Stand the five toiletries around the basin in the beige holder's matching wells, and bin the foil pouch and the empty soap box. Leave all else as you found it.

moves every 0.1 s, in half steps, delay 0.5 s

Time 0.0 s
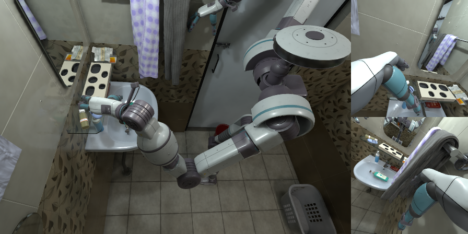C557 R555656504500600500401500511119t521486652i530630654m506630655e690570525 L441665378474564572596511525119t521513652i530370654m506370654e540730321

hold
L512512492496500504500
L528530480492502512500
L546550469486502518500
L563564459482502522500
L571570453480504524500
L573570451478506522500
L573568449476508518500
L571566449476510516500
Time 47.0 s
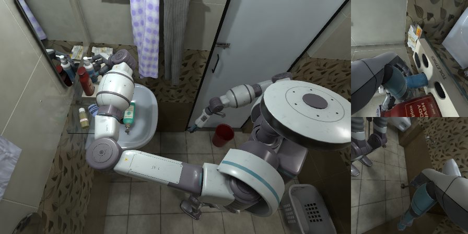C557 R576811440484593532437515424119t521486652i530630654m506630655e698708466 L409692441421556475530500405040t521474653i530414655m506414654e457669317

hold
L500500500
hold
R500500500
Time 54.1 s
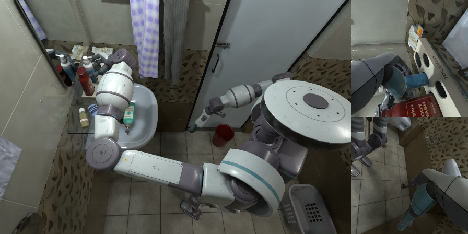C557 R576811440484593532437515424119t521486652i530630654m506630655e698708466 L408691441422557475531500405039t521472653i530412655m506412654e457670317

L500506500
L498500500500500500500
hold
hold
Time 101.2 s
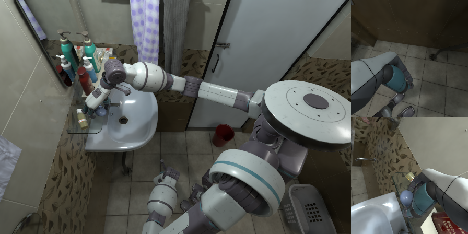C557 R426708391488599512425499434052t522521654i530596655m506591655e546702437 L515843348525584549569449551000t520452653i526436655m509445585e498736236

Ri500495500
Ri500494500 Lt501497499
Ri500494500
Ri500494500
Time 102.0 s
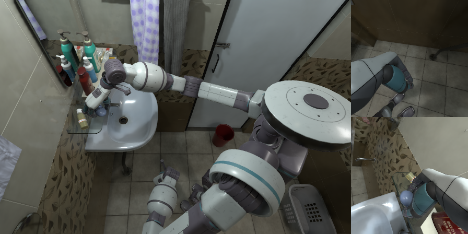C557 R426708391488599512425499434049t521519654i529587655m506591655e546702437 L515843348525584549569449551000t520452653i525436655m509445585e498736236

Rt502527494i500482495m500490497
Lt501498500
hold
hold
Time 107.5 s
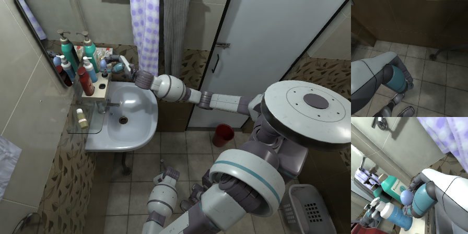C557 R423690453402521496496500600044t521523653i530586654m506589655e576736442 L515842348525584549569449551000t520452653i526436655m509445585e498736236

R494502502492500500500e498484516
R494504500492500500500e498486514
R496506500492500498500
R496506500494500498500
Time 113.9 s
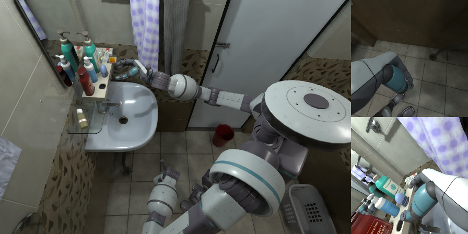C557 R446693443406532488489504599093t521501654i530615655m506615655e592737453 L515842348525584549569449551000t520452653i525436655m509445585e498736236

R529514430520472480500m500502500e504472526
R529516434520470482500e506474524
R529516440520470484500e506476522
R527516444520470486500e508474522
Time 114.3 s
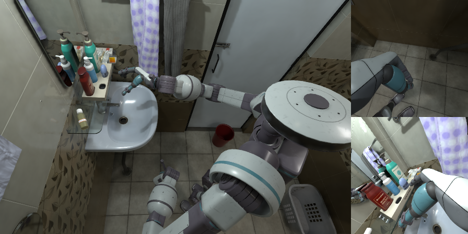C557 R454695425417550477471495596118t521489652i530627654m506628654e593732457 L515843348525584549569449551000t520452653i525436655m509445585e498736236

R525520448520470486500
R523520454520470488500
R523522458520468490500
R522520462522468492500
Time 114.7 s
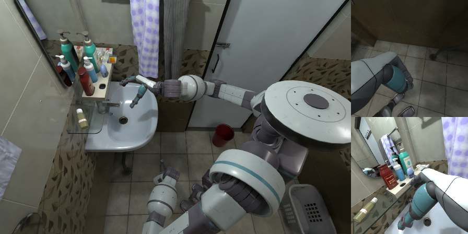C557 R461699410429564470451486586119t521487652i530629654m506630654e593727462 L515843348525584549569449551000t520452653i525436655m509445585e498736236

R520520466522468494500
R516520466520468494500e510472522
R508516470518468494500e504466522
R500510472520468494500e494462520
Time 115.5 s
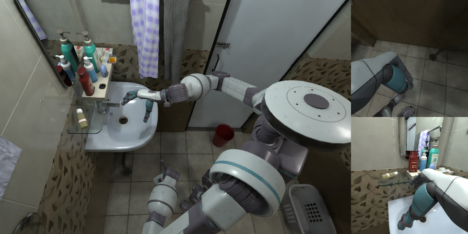C557 R471709392453582468417471548119t521487652i530629654m506630654e597717471 L515843348525584549569449551000t520452653i525436655m509445585e498736236

R456478481518468490500
R446472485518468490500
R436466489518470488500
R426458493518470488500
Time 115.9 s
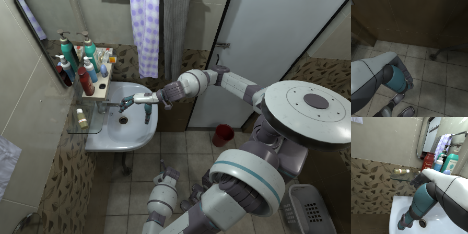C557 R468709387465589471407470522119t521487652i530629654m506630654e592707473 L515842348525584549569449551000t520452653i525436655m509445585e498736236

R414448493518470488500
R408446495516470488500
R404442499516474490500
R404442503514476490500
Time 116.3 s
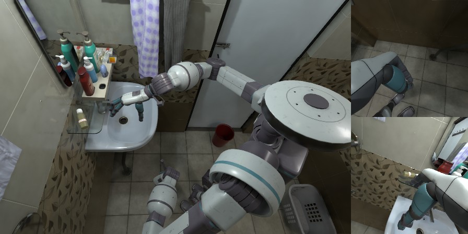C557 R458704384478595478403477495119t521487652i530629654m506630654e578693472 L515843348525584548569449551000t520452653i525436655m509445585e498736236

R404440503512478490500
R410458505512482492500e425436421
R424492503512484494500e439458427
R446522503508488496500e459488447
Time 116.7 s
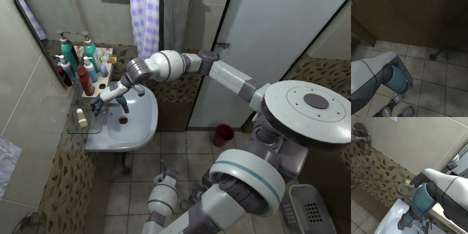C557 R439693383492599487405488471119t521487652i530629654m506630654e558676461 L515843348525584548569449551000t520452653i525436655m509445585e498736236

R474542502504496498500
R494536504
R502518502
hold
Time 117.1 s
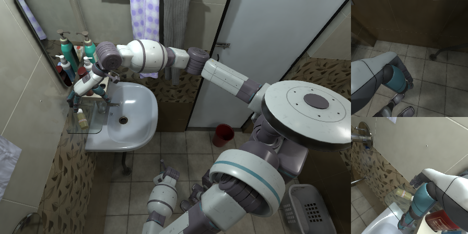C557 R420684383501600495410498456119t521487652i530629654m506630654e542663444 L515842348525584549569449551000t520452653i525436655m509445585e498736236

hold
hold
hold
hold
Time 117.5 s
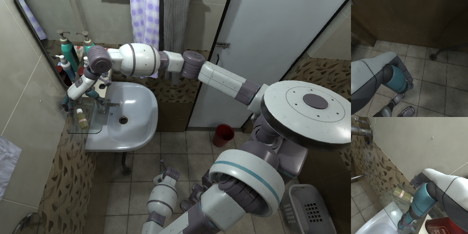C557 R417691384502600496411500454119t521487652i530629654m506630654e540665441 L515842348525584548569449551000t520452653i525436655m509445585e498736236

R500500504
hold
hold
hold
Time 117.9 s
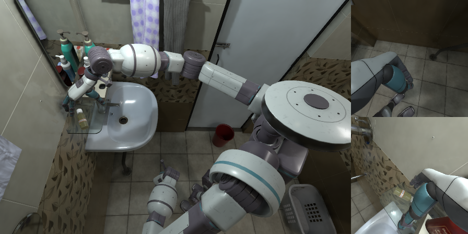C557 R417691384502600497411500455119t521487652i530629654m506630654e540666441 L515843348525584549569449551000t520452653i525436655m509445585e498736236

hold
R500502500
hold
R500508500
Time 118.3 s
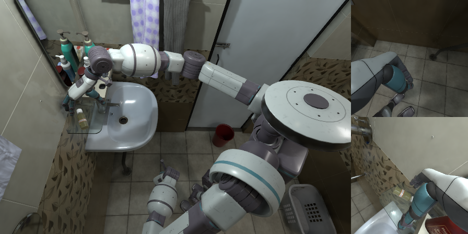C557 R417691384502600496411500455119t521487652i530629654m506630654e540666441 L515843348525584549569449551000t520452653i525436655m509445585e498736236

R504530496
R506554496500498500500
R504564496
R502560498
R502550498e506522504
R500536498
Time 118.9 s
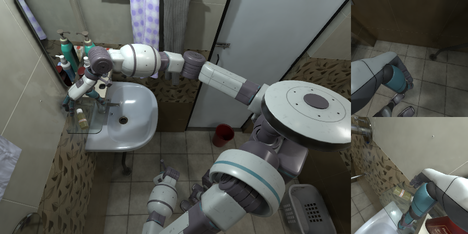C557 R417692384502600497411500455119t521487652i530629654m506630654e540667442 L515842348525584549569449551000t520452653i525436655m509445585e498736236

R500516498
hold
hold
hold
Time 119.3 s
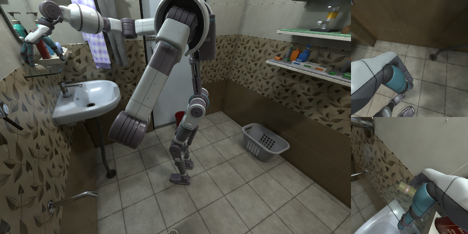C536 R322556448503600498437500422119t521487652i530629654m506630654e411525552 L425693455504584555543449575000t520452653i525436655m509445585e454587345

hold
hold
Rt500508501i499494501m500497500
Rt500510501i499492501m500494500
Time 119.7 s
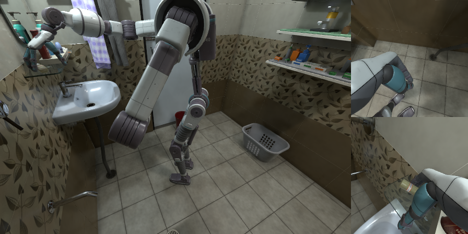C536 R322559448503600497437500422119t521487652i530629654m506630654e411526552 L425693455504584555543449575000t520452653i525436655m509445585e454587345

Rt500509501i500496501
Rt500507500i500502500m500494500
Rt500507500m500494500
Rt500506500m500494500
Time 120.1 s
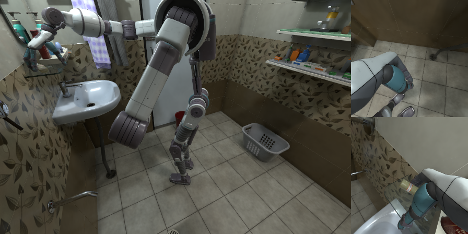C536 R322559448503600497437500422119t521487652i530629654m506630654e411526552 L425693455504584555543449575000t520452653i525436655m509445585e454587345

Rt500507500m500494500
Rt500508500m500494500
Rt500507500m500494500
Rt500506500m500494501
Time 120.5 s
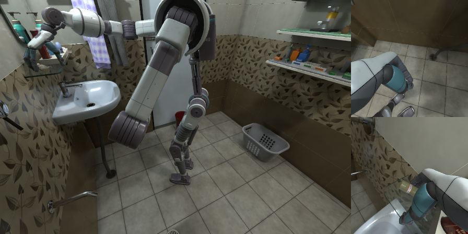C536 R322559448503600497437500422104t521499653i530625655m506623654e411526552 L425693455504584555543449575000t520452653i525436655m509445585e454587345

Rt500505500m500494501
Rt500504500m500495500
Rt500504500m500495500
Rm500495500
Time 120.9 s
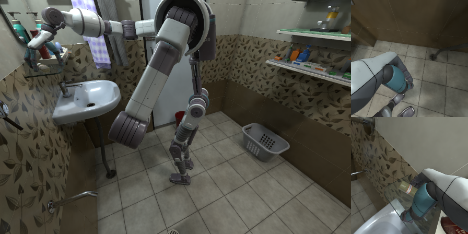C536 R322559448503600497437500422092t521508653i530626655m506617654e411526552 L425693455504584555543449575000t520452653i525436655m509445585e454587345

Rm500495500
Rt500502500m500495500
Rt500502500m500495500
Rm500495500
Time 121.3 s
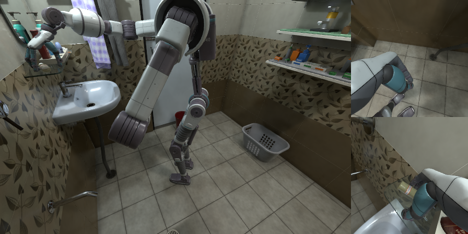C536 R322559448503600497437500422084t521514653i530626655m506611654e411526552 L425693455504584555543449575000t520452653i525436655m509445585e454587345

Rt500502500m500495500
Rm500495500
Rm500495500
Rt500502500m500495500
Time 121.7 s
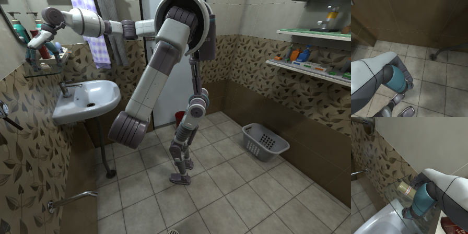C536 R322559448503600497437500422079t521516653i530626655m506606654e411526552 L425693455504584555543449575000t520452653i525436655m509445585e454587345

Rm500495500
Rm500495500
Rm500495500
Rt500502500m500496500
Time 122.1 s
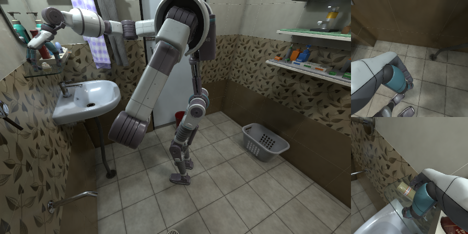C536 R322559448503600497437500422074t521518653i530626655m506601654e411526552 L425693455504584555543449575000t520452653i525436655m509445585e454587345

Rm500496500
Rm500496500
Rt500502500m500496500
Rm500496500
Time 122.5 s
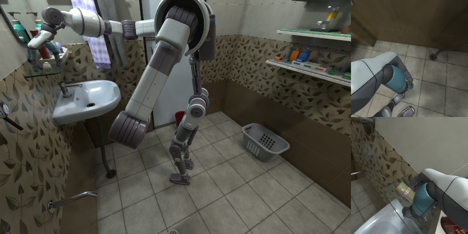C536 R322559448503600498437500422070t521519653i530626655m506595654e411526552 L425693455504584555543449575000t520452653i525436655m509445585e454587345

Rm500496500
Rt500502500m500496500
Rm500496500
Rm500496500
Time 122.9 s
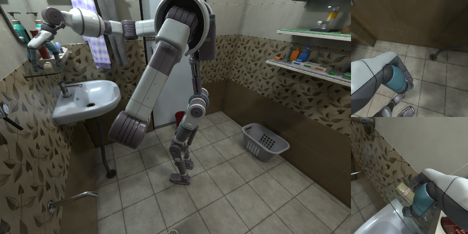C536 R322559448503600498437500422066t521521653i530626655m506590654e411526552 L425693455504584555543449575000t520452653i525436655m509445585e454587345

Rt500502500m500496500
Rm500496500
Rm500496500
Rt500502500m500496500
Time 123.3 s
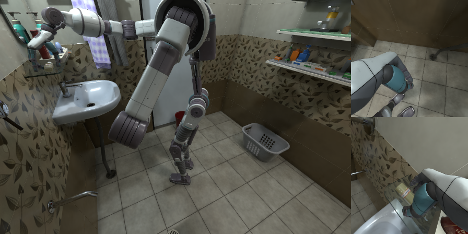C536 R322559448503600498437500422063t521522653i530626655m506585654e411526552 L425693455504584555543449575000t520452653i525436655m509445585e454587345

Rm500495500
Rt500502500m500495500
Rt500502500m500495500
Rt500499500i500498500m499500500
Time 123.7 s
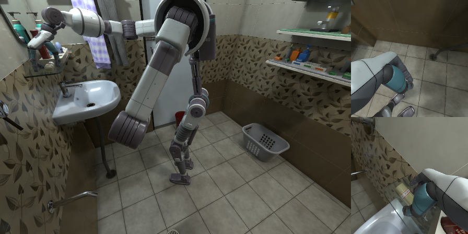C536 R322559448503600498437500422059t521523653i530626655m506581654e411526552 L425693455504584555543449575000t520452653i525436655m509445585e454587345

Rt500509499i500492502m500498499
Rt501518497i500487503m500496498
Rt501522495i500486503m501493497
Rt501518496
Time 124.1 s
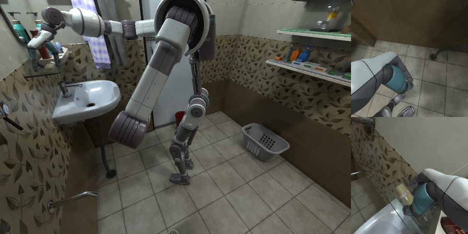C536 R322559448503600498437500422056t522524653i530626655m506576655e411526552 L425693455504584555543449575000t520452653i525436655m509445585e454587345

Rt500516496i500493499m501488495
Rm500486495
Rt498515496m500485494
Ri500498500m501484495
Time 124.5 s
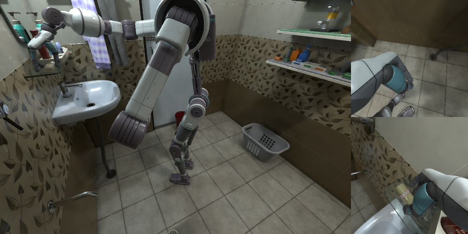C536 R322559448503600498437500422046t522529653i530615657m506577655e411526552 L425693455504584555543449575000t520452653i525436655m509445585e454587345

hold
Rt497516497i500498500m502483495
hold
hold
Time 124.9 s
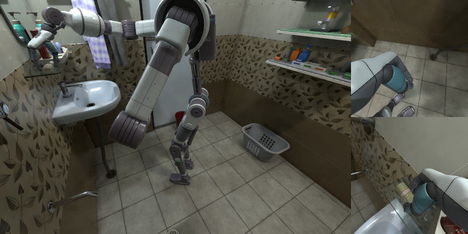C536 R322559448503600497437500422039t524532652i530606657m505578655e411526552 L425693455504584555543449575000t520452653i525436655m509445585e454587345

Rt497518496i500499500m500484494
hold
hold
hold
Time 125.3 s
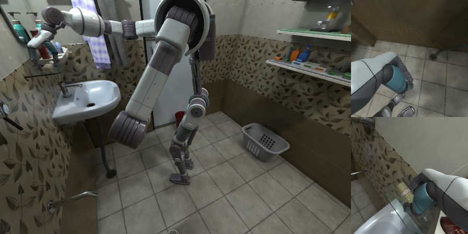C536 R322559448503600497437500422038t524532652i530604657m506577656e411526552 L425693455504584555543449575000t520452653i525436655m509445585e454587345

hold
hold
R499506502
R497506503
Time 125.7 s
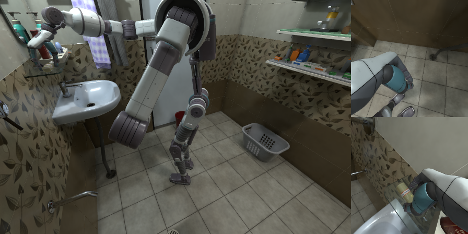C536 R322558448502600497437500422037t523532653i530603657m505577656e411526552 L425693455504584555543449575000t520452653i525436655m509445585e454587345

Rt496517495m502483493
hold
hold
R499510502
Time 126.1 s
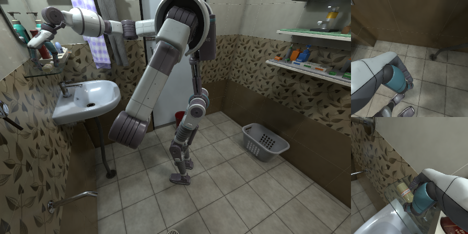C536 R322558448503600497437500422037t523532653i529603657m504577656e411526552 L425693455504584555543449575000t520452653i525436655m509445585e454587345

hold
R499510502
hold
hold
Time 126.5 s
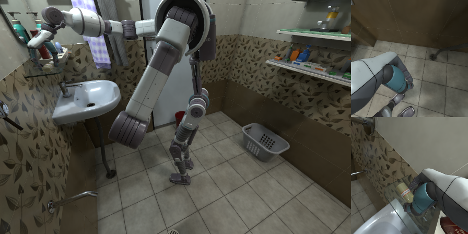C536 R322558448503600497437499422037t523532653i529603657m505577656e411526552 L425693455504584555543449575000t520452653i525436655m509445585e454587345

Rt496517495
R499512502
hold
hold
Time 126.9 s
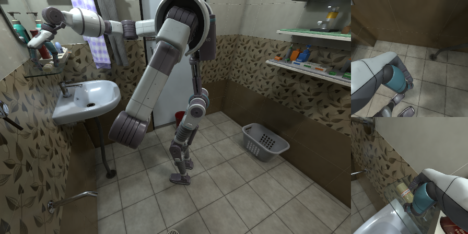C536 R322559448502600497437499422037t522532653i529603657m505577656e411526552 L425693455504584555543449575000t520452653i525436655m509445585e454587345

R499506502t498509498m501491497
R499504502t501500500m500499500
Ri500501500m500501500
R500504500501502498500t500500499 Li500503500
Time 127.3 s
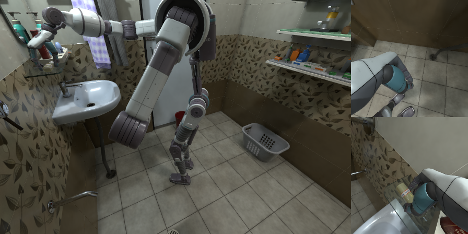C536 R322559448502600497437499422038t522531653i529603657m505577656e412526552 L425693455504584555543449575000t520452653i525436655m509445585e454587345

R500504500501508498500t499500500i500502500m500501500
R501502498501514498500i500502500m500502500
R501502498500520500500t499496500i500506501m500506500
R501502498500524500500t499487500i500514500m500512499
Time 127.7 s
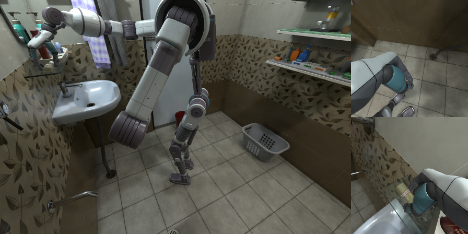C536 R322559448502600497437499422040t522529653i529603657m505578656e411526552 L425693455504584555543449575000t520452653i525436655m509445585e454587345

R503502497500528500500t500486500i500514499m501516499
R503502497500528500500t500492500i500510497m501515498
R503502497500528500500m501509499e499488502
R502500496501526498500m500506500
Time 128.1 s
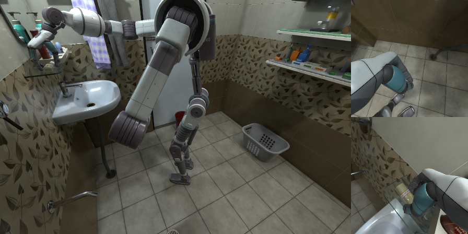C536 R322559448503600498432500427044t522528653i530605657m505579656e412525553 L425693455504584555543449575000t520453653i525436655m509445585e454587345

R502500496500524500500i500500499
R501504498500522500500i500499500
R501504498500516500500i500498500
R501504498500512500500i500498500
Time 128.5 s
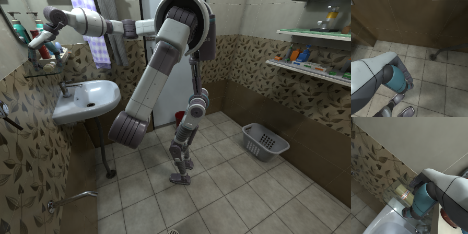C536 R322559448502600497418500443072t521516653i530620656m506597654e412524554 L425693455504584555543449575000t520453653i525436655m509445585e454587345

Ri500497500
Ri500497500
Li501502499
Ri500496500
